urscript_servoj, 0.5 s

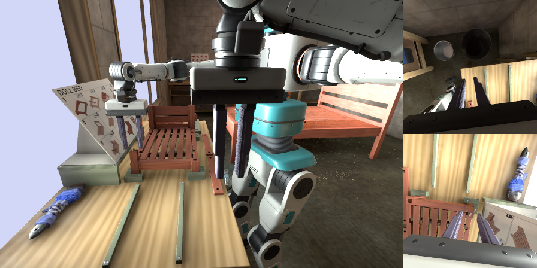R joints 84 6 -82 52 -100 92 -29, 583 -52 138, 0 0 -100, 96 -27 0, 44. L joints 93 71 -77 104 -85 105 -70, 419 380 254, 0 0 -100, 97 -25 0, 24. Torso joints 396. Base. Camera 561 625 425, -32 -88 -36, -94 34 1
servoj([1.4639, 0.0972, -1.4307, 0.9037, -1.7376, 1.6089, -0.5020]) # right
rq_move(167) # right
servoj([1.6224, 1.2341, -1.3367, 1.8227, -1.4787, 1.8400, -1.2250]) # left
rq_move(208) # left
set_torso([0.396])
set_base([0.000, 0.000, 0.0000])

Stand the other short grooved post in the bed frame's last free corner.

servoj([1.5495, 0.3348, -1.3558, 1.2580, -1.6553, 1.7672, -0.1043]) # right
set_base([0.000, 0.000, 0.0003])
